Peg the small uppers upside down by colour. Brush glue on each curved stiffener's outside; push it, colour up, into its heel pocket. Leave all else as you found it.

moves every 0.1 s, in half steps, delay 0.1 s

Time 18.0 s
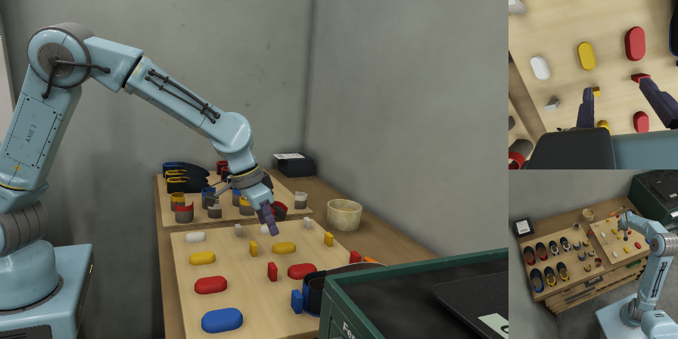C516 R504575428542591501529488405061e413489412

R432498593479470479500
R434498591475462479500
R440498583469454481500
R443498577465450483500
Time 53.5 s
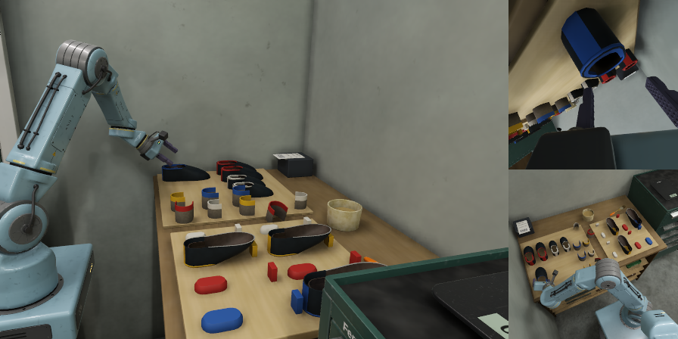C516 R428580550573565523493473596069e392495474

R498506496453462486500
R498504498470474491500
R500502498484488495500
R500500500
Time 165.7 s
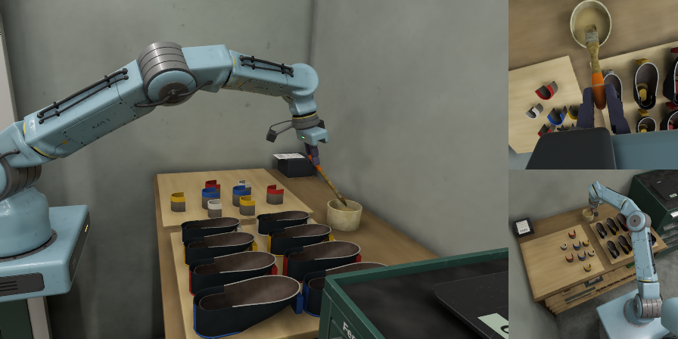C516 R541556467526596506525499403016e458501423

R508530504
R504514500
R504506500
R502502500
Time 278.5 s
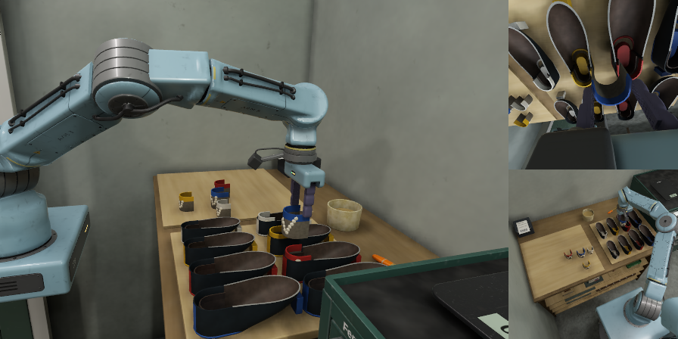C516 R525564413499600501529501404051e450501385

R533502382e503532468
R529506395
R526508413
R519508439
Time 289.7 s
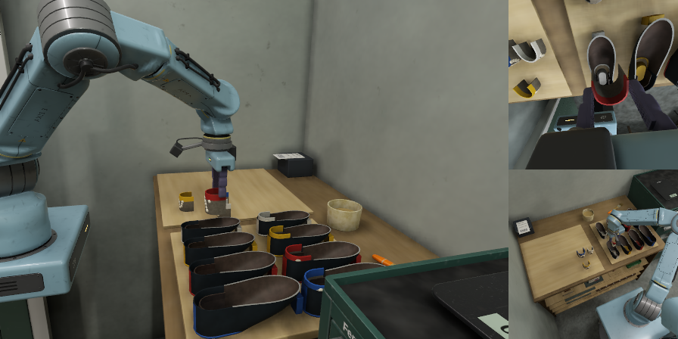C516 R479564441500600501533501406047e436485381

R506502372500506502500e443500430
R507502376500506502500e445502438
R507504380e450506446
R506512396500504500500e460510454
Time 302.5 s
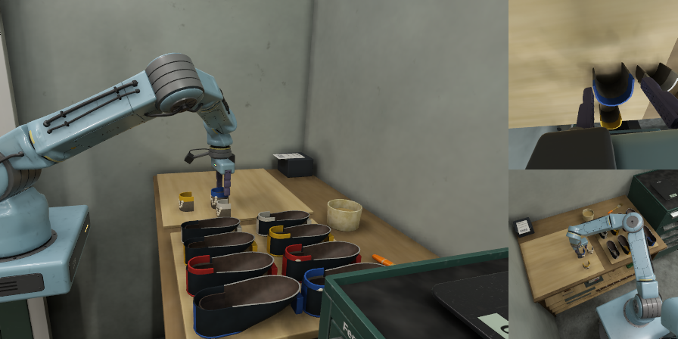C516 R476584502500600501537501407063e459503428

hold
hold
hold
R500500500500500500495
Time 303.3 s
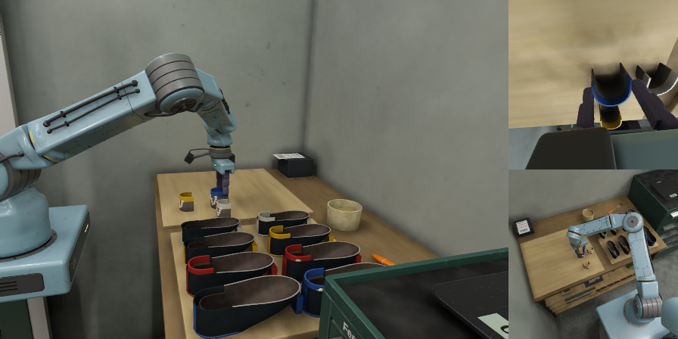C516 R476584502500600501538501407051e459503428

R500450500e488476495
R500434498e484470493
R501430486e479462485
R503438472e479462473
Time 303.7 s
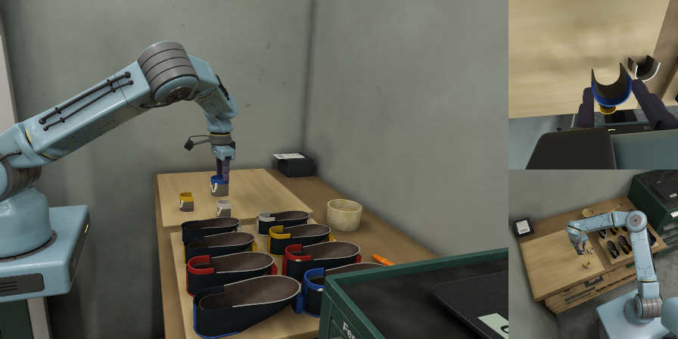C516 R476570501500600501537500407051e455496425

R505458442e480468449
R508476414e479474427
R509490393500502502500e476480411
R511498385500504502500e472484405
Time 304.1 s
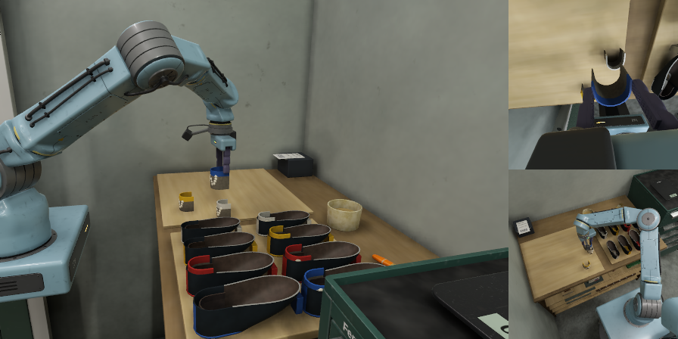C516 R478563484500600501537501407051e450490410

R511502381e468486405
R511500381498504500500e464488409
R511500379e460490412
R513500379500504500500e456492416
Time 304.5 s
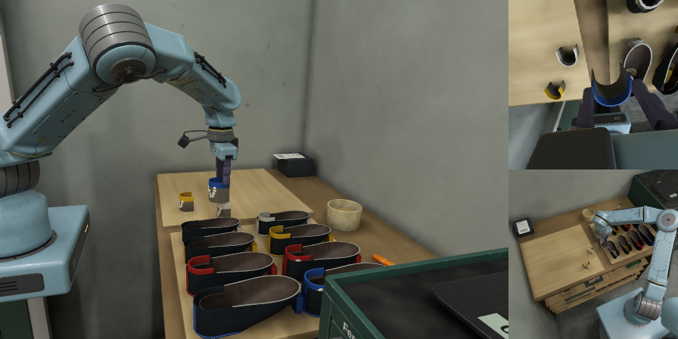C516 R480564457500600500534500406051e442487390

R511500381e453494422
R511502379500504502500e451496426
R511500379e451500432
R513500381500504500500e451502436
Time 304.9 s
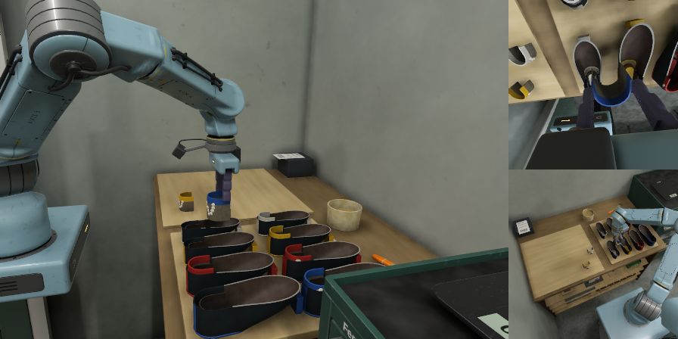C516 R482564434499600501532501405051e434486377

R511500381e451504442
R511500379500502500500e454504446
R511500381500504500500e456506452
R513502381e460510456
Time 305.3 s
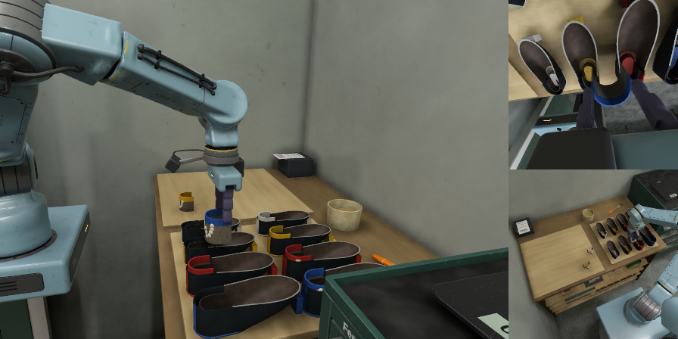C516 R485564407500600501530501405051e423487363

R511502383500502500500e464512462
R511504387500502500500e470514465
R510508403498502500500e479516471
R509512420498502500500
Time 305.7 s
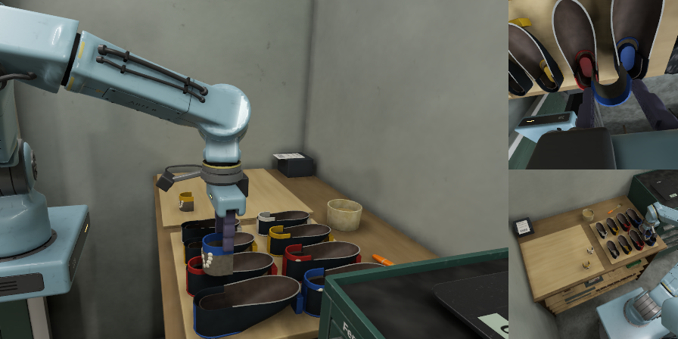C516 R487565380500600501528501404051e414491353

R506512444
R503510468
R501506486
hold
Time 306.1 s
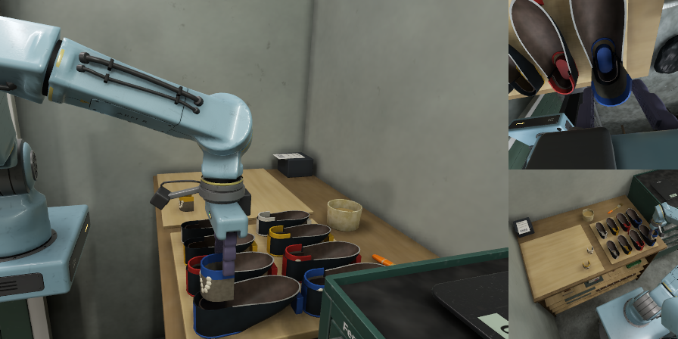C516 R488567371500600501528501404051e413492350

hold
R500500502
hold
hold
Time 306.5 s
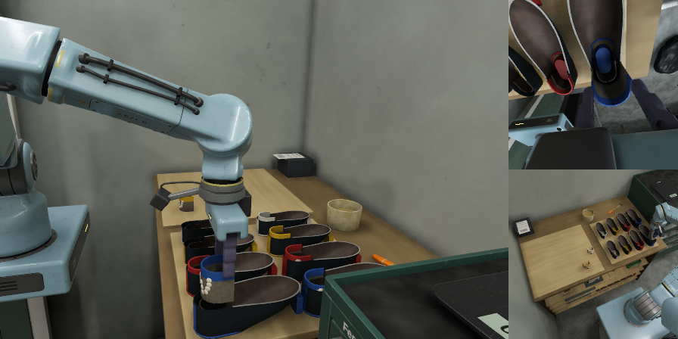C516 R488567371500600501528501404051e413492350

R496502500
R492506500
R492508500498502500500
R492512500
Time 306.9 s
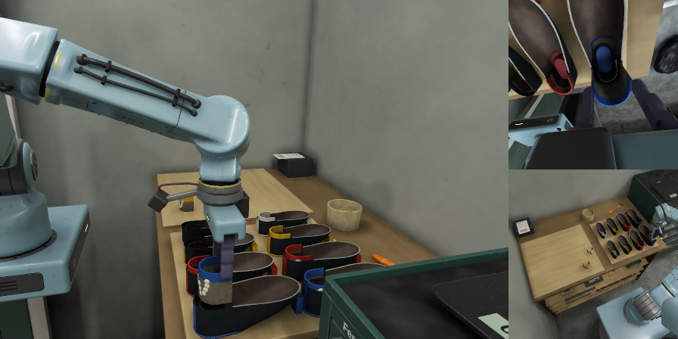C516 R487568371500600500528500404051e412492350

R494516498
R496520498
R496526498
R496532498500500502500e506520490
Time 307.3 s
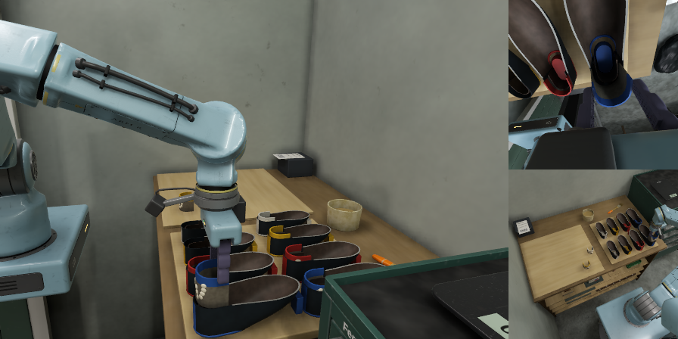C516 R486570371500600500527500404051e412493350

R496536498e507524488
R498532500e508520490
R498526504e508516494
R498532502e508520492
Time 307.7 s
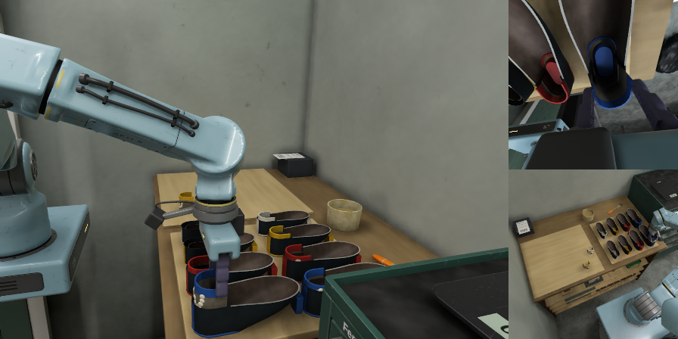C516 R486575371500600498527498404051e413496348

R500526502
R500514502
R500510502
hold
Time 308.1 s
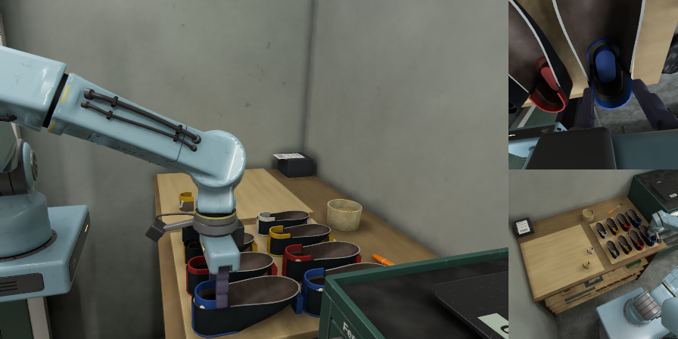C516 R486580371500600499527499404051e415499347

hold
hold
hold
R500500502502500500513
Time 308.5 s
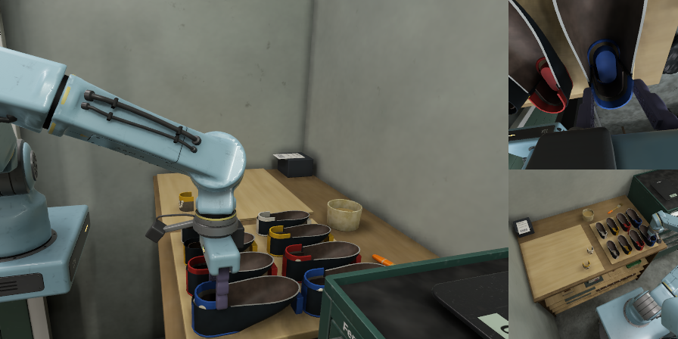C516 R486580371500600499527499404051e414499347

hold
R498498504
R498498502500500502500
R500498502
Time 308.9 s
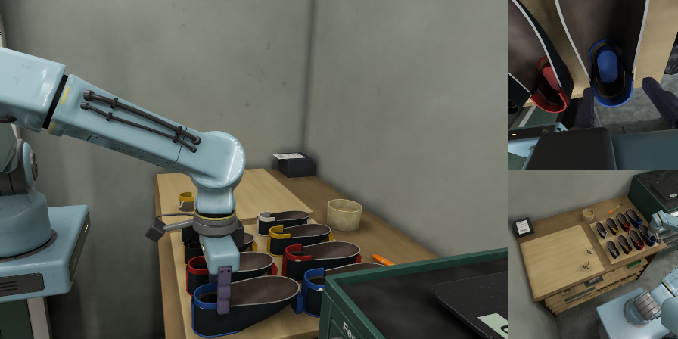C516 R485580371499600499527500404064e414499347

hold
hold
hold
R498490502
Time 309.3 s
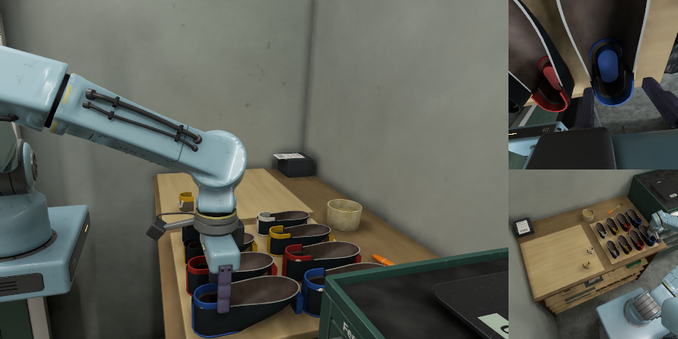C516 R486580372499600499527500404064e415498347

R498478506
R498468506
R500466506500500500487
R499478518
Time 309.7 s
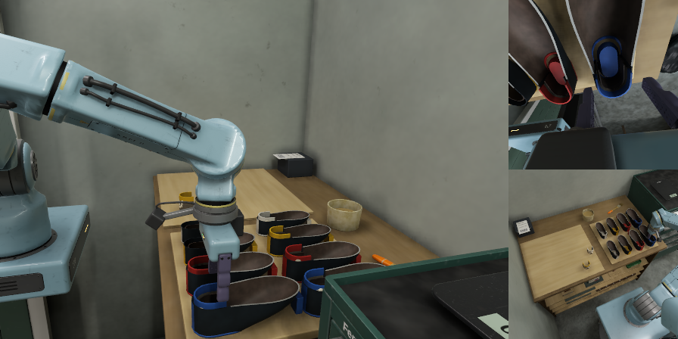C516 R485575373499600499527500404064e414496349

R498494540e508496508
R495504574e521498515
R494506600500498500500e531496525
R495504616e542494536
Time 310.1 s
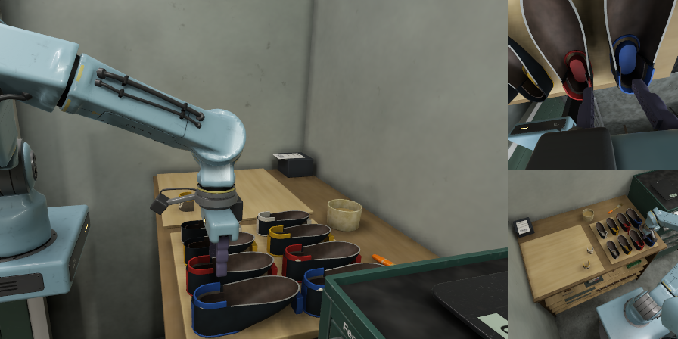C516 R485574385499600500527500404051e415494351

R493506622e548494542
R493504624500498498500e552494548
R493502624e554496554
R491502626e557500562
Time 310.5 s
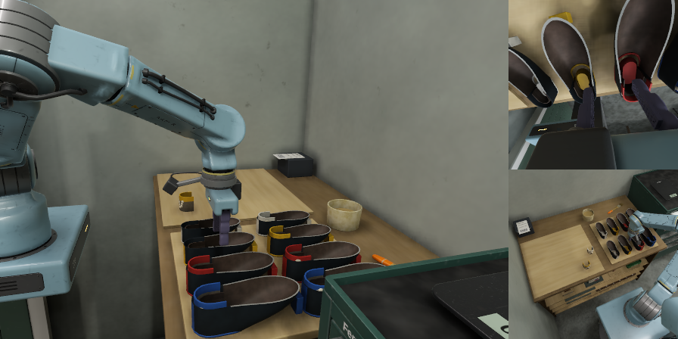C516 R483574412500600499529499404051e426492360

R493502624e557502566
R493500624502498500500e557504572
R493500626e555506578
R493500624500498500500e554508582
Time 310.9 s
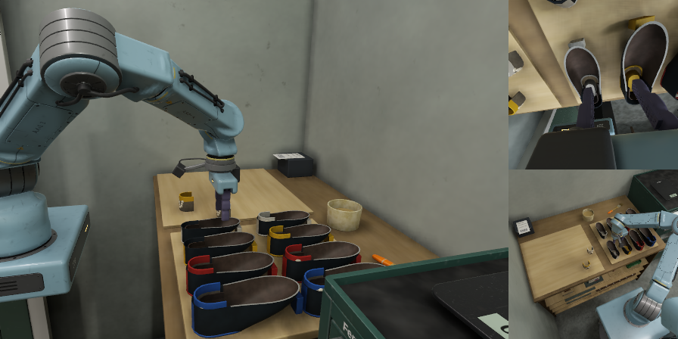C516 R482575440500600500530500404051e438492375

R493500626500498500500e552510588
R493500624e546514590
R495504618e540516590
R495510606502498500500e536518585
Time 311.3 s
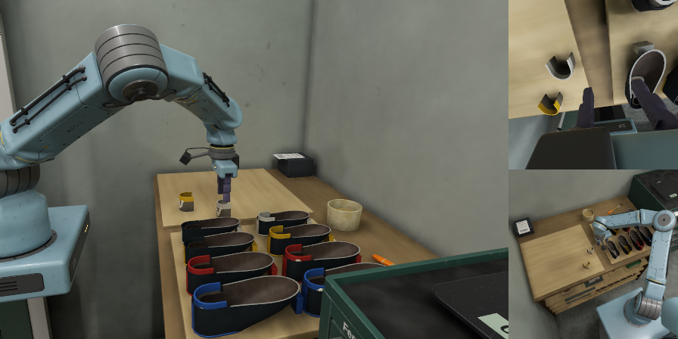C516 R480575467499600500530500405051e450495394

R496516586e529520569
R497516558e520518549
R497514534e511514530
R499508514
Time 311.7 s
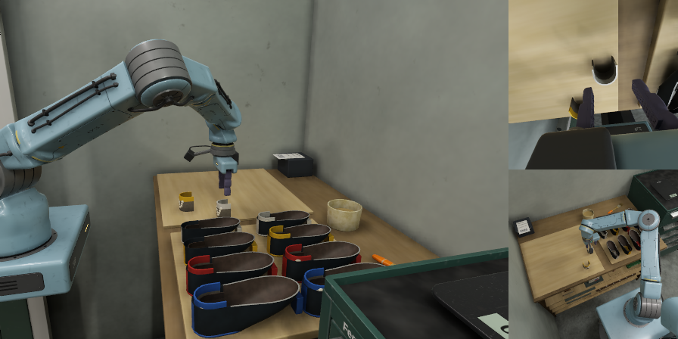C516 R479578484499600500531501405051e456499411

hold
hold
hold
hold
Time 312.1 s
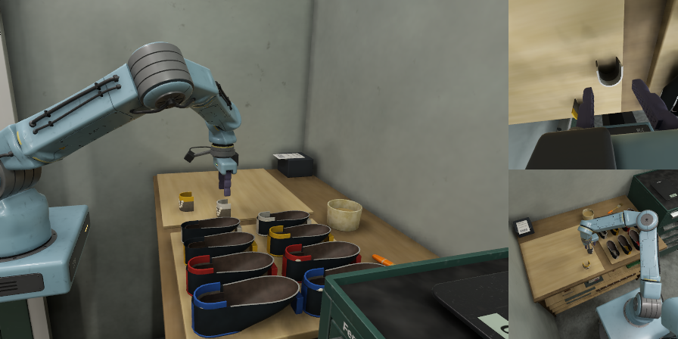C516 R479579485499600501531501405051e457500412

R504518498
R506534498
R504538498500502500500
R502530496
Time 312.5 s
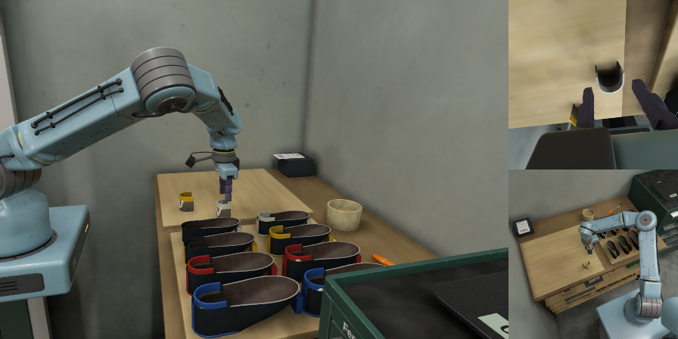C516 R480584484499600501531501405051e458503412

R504516494
R504506494
hold
hold
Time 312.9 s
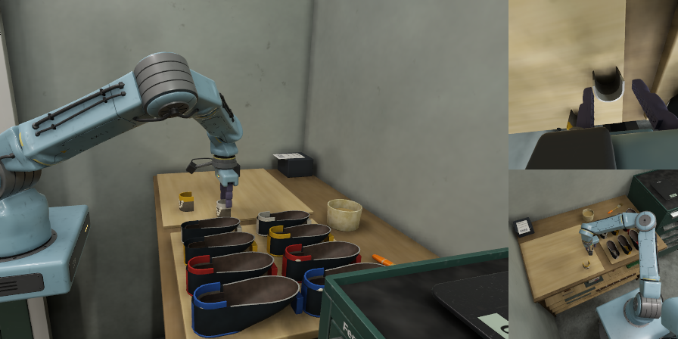C516 R480587483499600501530501405051e459504411

R500498500500500500484
hold
R500500500
hold
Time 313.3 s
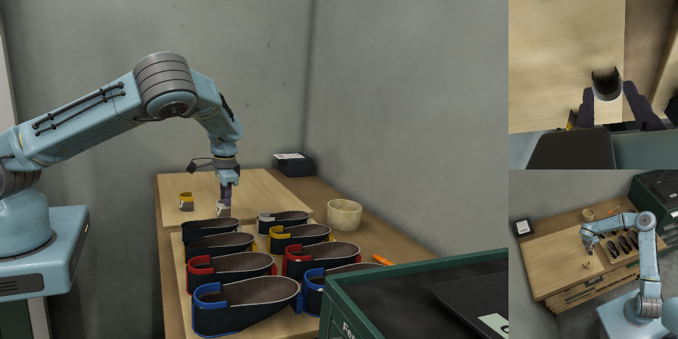C516 R481586483499600501530501405040e459504411

hold
R500500500500500500494
hold
hold
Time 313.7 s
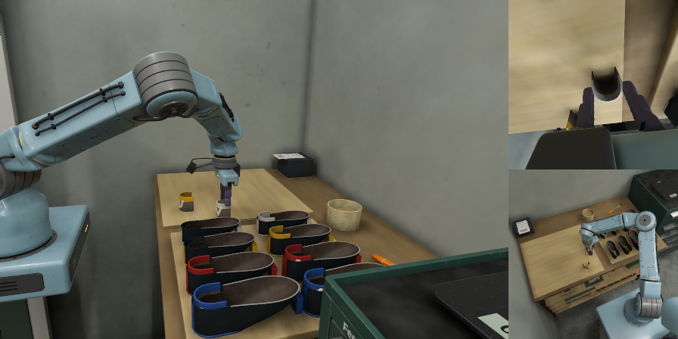C516 R481586483499600501530501405039e459504411

R500490500
R500474500e494490496
R500452500e488478495
R500438498e482466495
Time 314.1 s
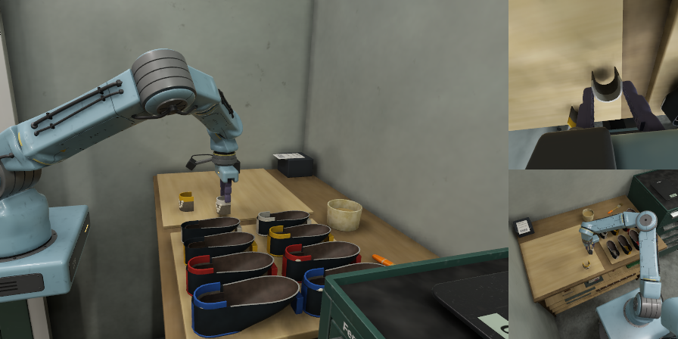C516 R480583483499600501530501405039e458502411

R498432490e476460489
R493436478e471460479
R484452453e468464457
R477472429500502500500e465470435
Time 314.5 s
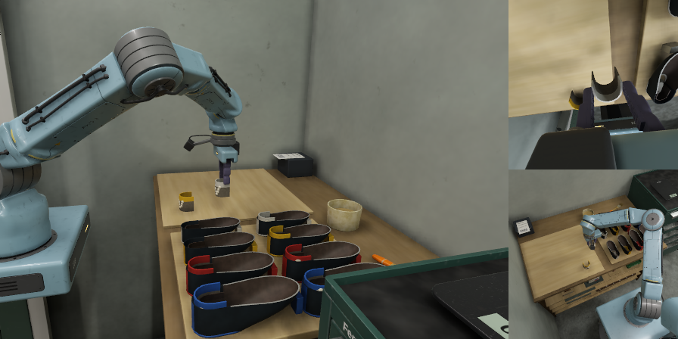C516 R479567478500600501531501405039e451492405

R472488405e458474418
R469498395500502502500e452480410
R467506395e452486414
R470512405500502502500e455492422
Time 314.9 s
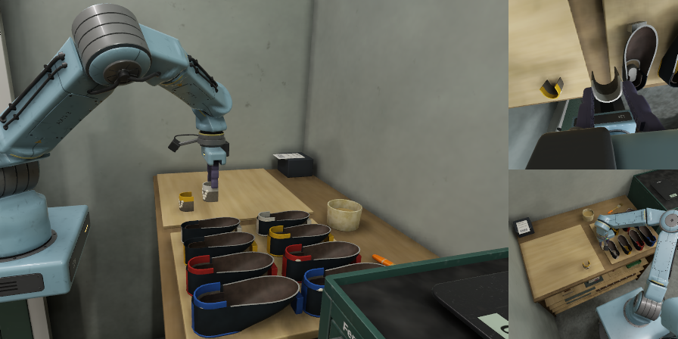C516 R473566459499600501529501404039e444488391

R475522421e463498438
R481528439e474506453
R488524460e487508471
R493518478e495506482
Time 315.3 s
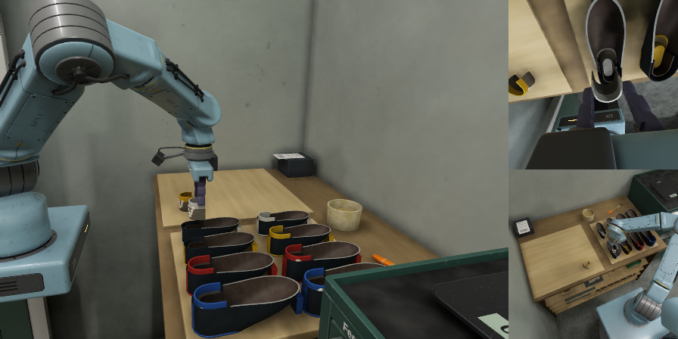C516 R468571442499600501528501404039e435488375

R496510490
hold
hold
hold
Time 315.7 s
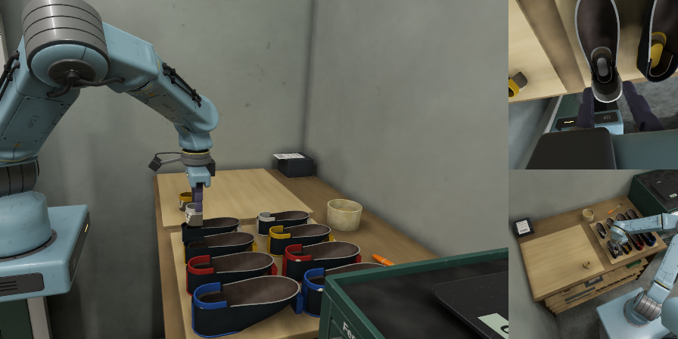C516 R467573441499600501528501404039e435489374

hold
R498502500500502500500
R496506498500504500500
R494510496500504500500
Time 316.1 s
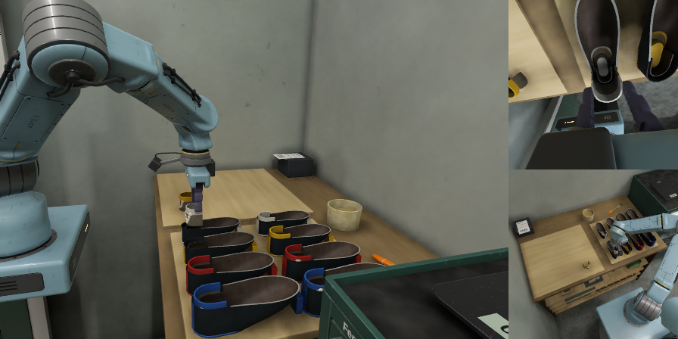C516 R467573441499600501527501404039e435489374

R492512496498504500500
R494516498
R496518500
R498522500
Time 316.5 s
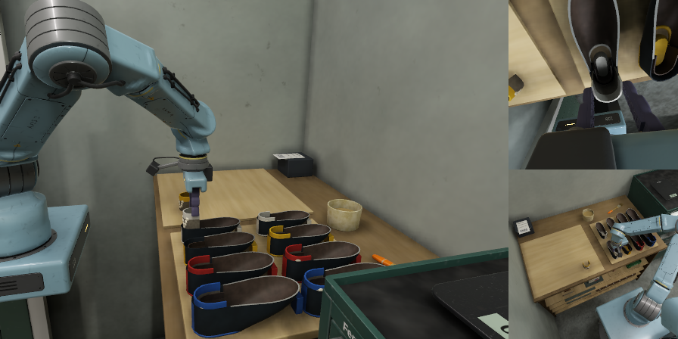C516 R466576441499600500525500403039e435489374

R498522500
R498524500
R500522500
R500518500
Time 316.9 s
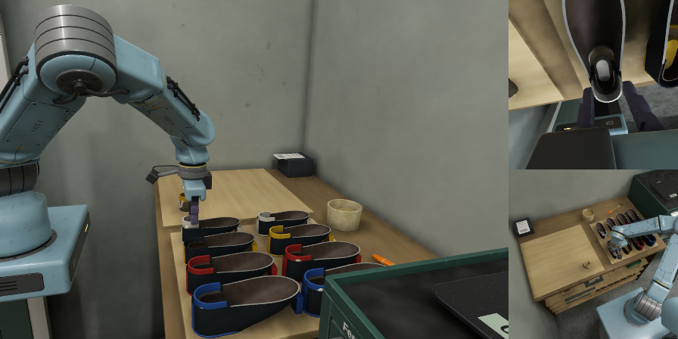C516 R465582441499600500525500403039e438492375

R500512500
R500508500e504510494
hold
R500508500502500500500
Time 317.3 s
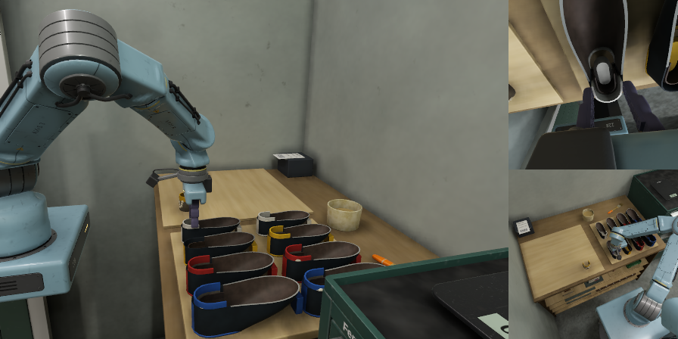C516 R465583440499600500525500403039e439493374

hold
hold
R500506500502500500513
hold
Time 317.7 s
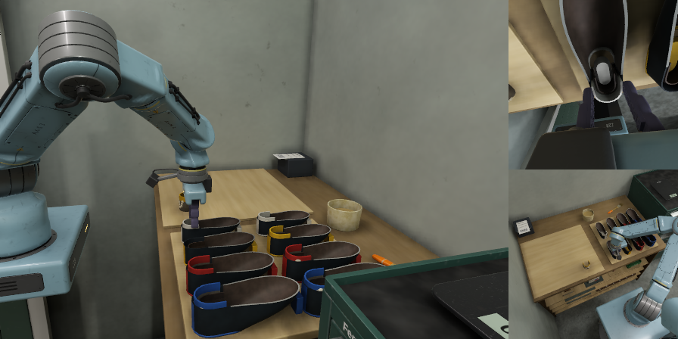C516 R465583440499600500525500403039e438493374

R500504502
R500498504
hold
R500498500
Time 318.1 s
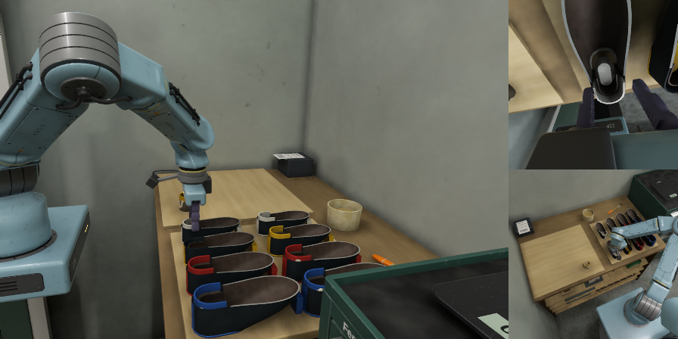C516 R465583441499600500525501403052e439494374

hold
hold
R498490504
R498478508
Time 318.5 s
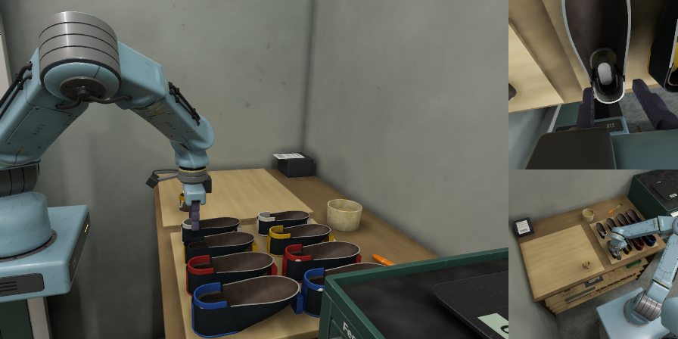C516 R465583441499600501525501403052e439494374

R498468506
R498466504500500500503
R495476516
R492488538e515498523
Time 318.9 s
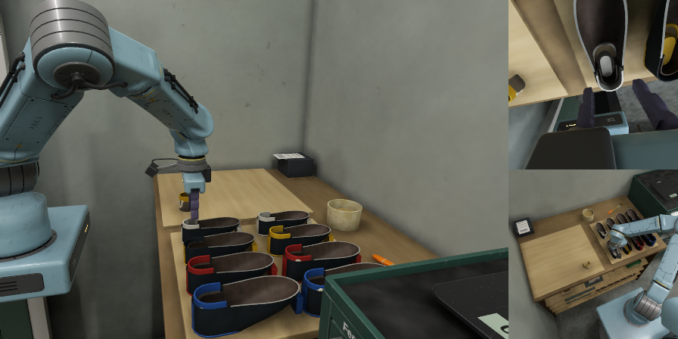C516 R465576443500600501525501403054e436489375

R485494569500498500500e532502547
R478494595e541502570
R473496611500496500500e546504588
R471500617500496500500e544506600
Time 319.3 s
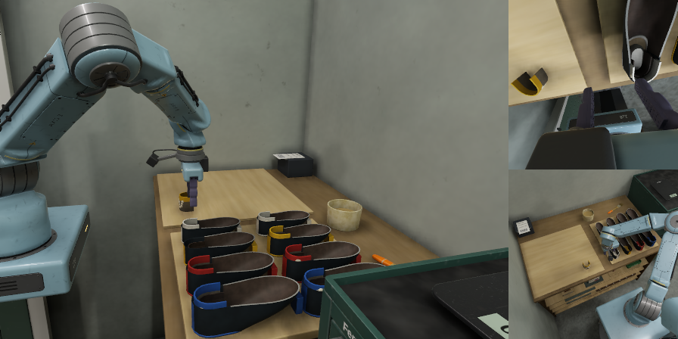C516 R461574459500600500526501403055e442489385

R471502617e541510604
R471504613500498500500e534514603
R474508601500496500500e528516595
R480514585e522518581
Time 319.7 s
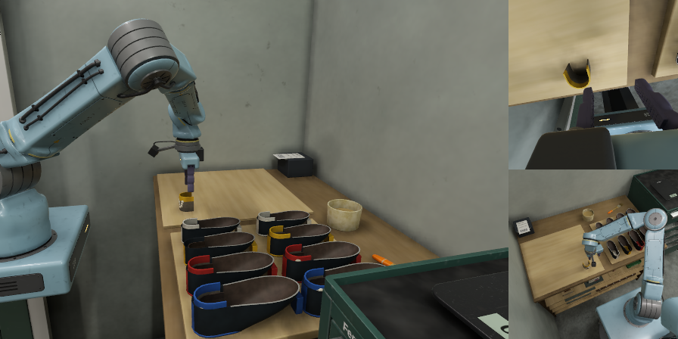C516 R454575485499600500529500404055e450491408

R486514557502498498500e514516555
R491512532
R497506514
hold
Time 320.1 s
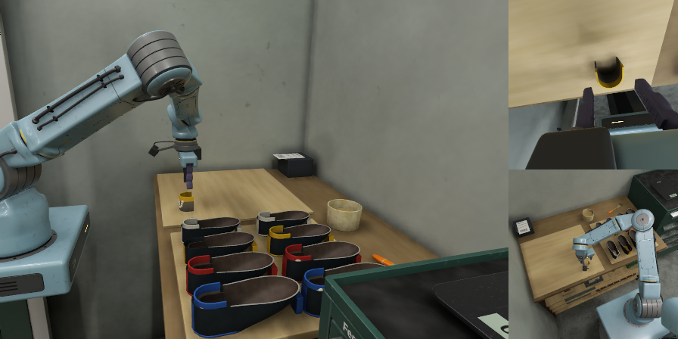C516 R452578496500600500530500404055e454494421

hold
hold
hold
R502518498
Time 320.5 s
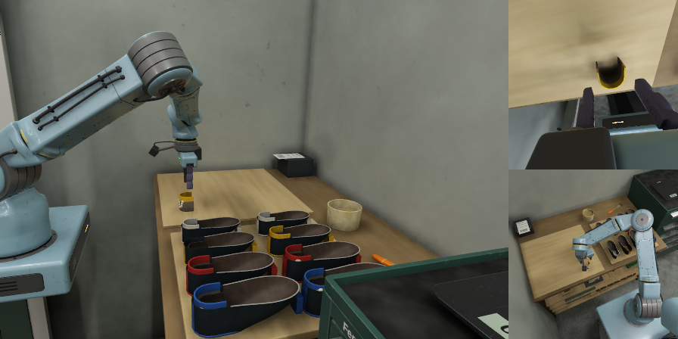C516 R452578496500600500530500404055e454494421

R504534496500502500500
R504536498
R502530496
R502516494
